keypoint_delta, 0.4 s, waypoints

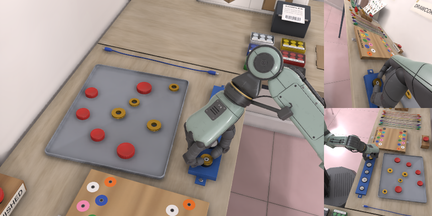R 137 660 522, 0 100 0, -88 0 -48, 12, tips 22 34 129, 24 76 131, 8 54 76, -13 51 68. Camera 681, 4 69 72, 100 -5 0

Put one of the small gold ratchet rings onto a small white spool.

R501497499502501505494500500t500498500i500502500m500500501r500500500
